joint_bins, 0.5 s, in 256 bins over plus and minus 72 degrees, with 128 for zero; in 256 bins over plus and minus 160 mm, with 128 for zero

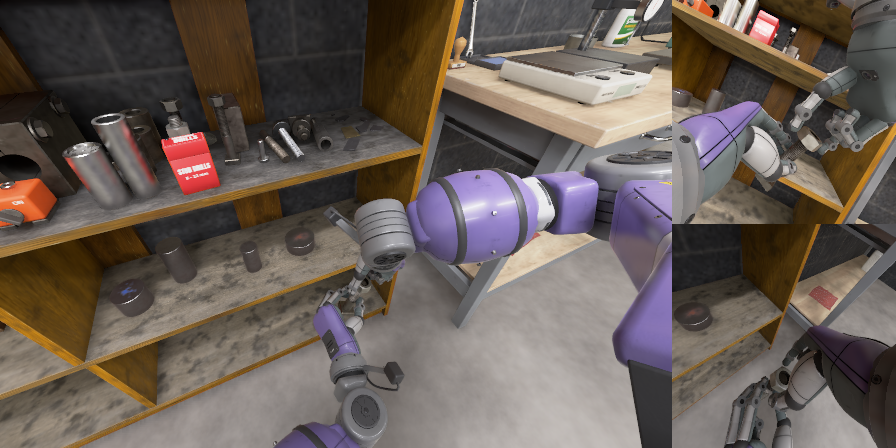R joints 94 71 -78 130 -135 91 -36, 450 -289 629, 15 30 -94, 21 -94 -26, 32, tips 15 14 124, 15 79 126, 7 43 73, -10 40 65. L joints 61 -6 -85 71 -72 -56 162, 460 -267 585, 48 -81 -33, -86 -37 -35, 13, tips 15 -26 124, 24 -55 126, 6 -54 125, -11 -44 55. Torso joints 199. Head -36 42. Camera 215 -49 1083, 60 -44 -67, -59 -81 0

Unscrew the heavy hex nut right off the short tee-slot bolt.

129 115 140 108 163 149 165 85 128 128 128 128 128 128 128 128 129 128 128 128 128 128 128 128 128 128 128 1 128 128 128 128 129 127 128 128 128 128 128 128 128 128 128
